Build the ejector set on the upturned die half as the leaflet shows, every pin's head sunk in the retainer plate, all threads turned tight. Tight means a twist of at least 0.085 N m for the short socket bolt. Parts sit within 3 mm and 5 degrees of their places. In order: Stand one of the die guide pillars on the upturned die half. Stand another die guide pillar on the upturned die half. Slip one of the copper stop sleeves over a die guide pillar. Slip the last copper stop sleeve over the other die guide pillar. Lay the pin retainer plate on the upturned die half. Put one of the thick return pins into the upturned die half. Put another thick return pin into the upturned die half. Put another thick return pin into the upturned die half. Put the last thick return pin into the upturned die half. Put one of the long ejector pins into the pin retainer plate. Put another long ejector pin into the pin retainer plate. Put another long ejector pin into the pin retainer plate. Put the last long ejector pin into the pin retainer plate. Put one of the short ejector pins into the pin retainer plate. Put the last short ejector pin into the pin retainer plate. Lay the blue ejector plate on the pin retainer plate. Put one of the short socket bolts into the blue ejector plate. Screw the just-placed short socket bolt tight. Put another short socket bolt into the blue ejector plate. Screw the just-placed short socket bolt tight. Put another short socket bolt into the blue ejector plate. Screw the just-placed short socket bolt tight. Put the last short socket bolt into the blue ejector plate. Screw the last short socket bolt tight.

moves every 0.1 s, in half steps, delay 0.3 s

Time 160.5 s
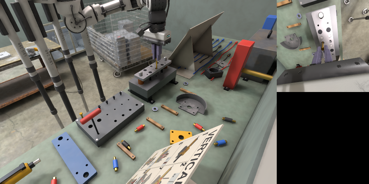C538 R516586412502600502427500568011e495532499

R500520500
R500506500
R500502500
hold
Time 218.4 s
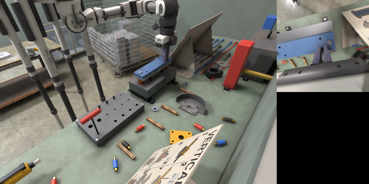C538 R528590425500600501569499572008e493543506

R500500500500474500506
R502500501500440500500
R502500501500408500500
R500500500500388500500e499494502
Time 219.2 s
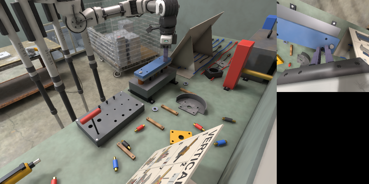C538 R528590425500600501498499600014e492542507

R500500500500386500500
R500500500500386500500
R500500500500386500500
R500500500500386500500
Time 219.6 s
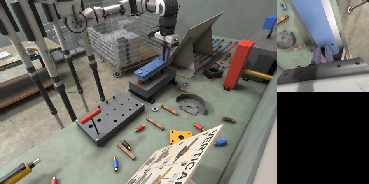C538 R528590425500600501427499568014e492540507

R500500500500386500500
R500500500500386500500e497492503
R500500500500384500500
R500500500500384500500
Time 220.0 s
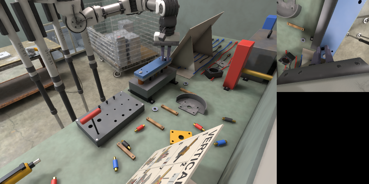C538 R528590425500600501401500485014e492537507

R500500500500386500500
R500500500500386500500
R500500500501386498500e500490497
R500500500501386498500
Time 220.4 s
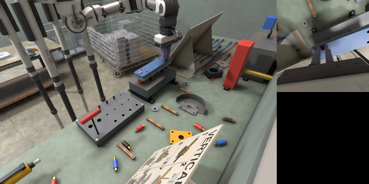C538 R528590425500600501442501418014e491535507

R498500499500386500500
R500500500500386500500
R500500500500386500500
R500500500500386500500
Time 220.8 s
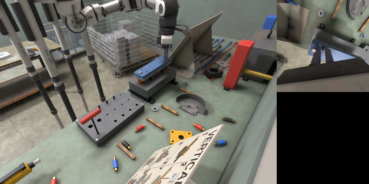C538 R528590425500600501509501400014e491532507

R500500500500392500500
R500500500500430500500
R500500500500472500500
R500500500
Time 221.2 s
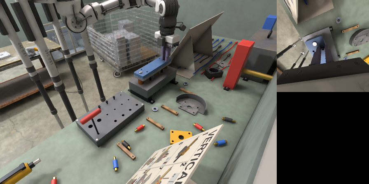C538 R528590425500600501581501442014e490528506

hold
R500500500500502500486
R500500500500510500500
R500500500500524500500
R500500500500558500500e503518503
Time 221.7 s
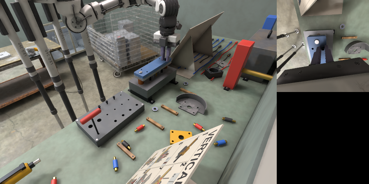C538 R528590425500600501584501446014e490527506

R500500500500592500500
R500500500500610500500
R500500500500614500500
R500500500500614500500
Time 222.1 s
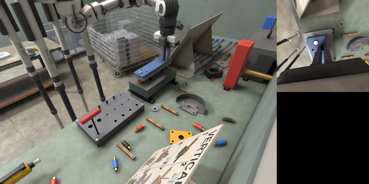C538 R528590425500600501566501425009e491530506

R499500502500610500500
R499500502500586500500
R499500502500558500500
R499500502500542500500
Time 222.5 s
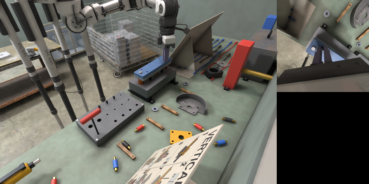C538 R528590425500600501493501400009e491533507

R499500502500538500500
R499500502502538501500
R499500502502538501500
R499500502500536500500
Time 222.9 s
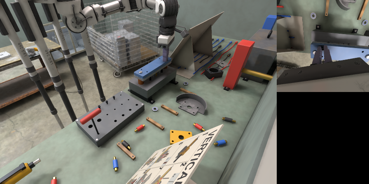C538 R528590425500600501450501413009e491534507

R499500502500536500500
R499500502500538500500
R499500502502538501500
R499500502502538501500
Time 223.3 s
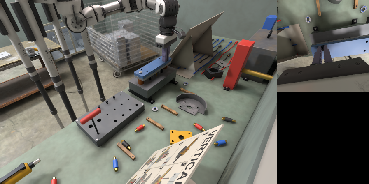C538 R528590425500600501432501427009e492535507

R499500502500542500500
R499500502500568500500
R499500502500594500500
R499500502502610501500
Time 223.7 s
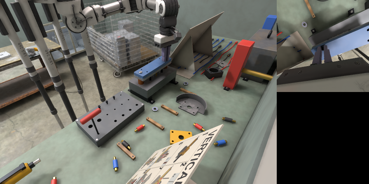C538 R528590425500600501414501448009e492536507

R499500502500608500500
R499500502500584500500
R499500502500558500500
R499500502502542501500
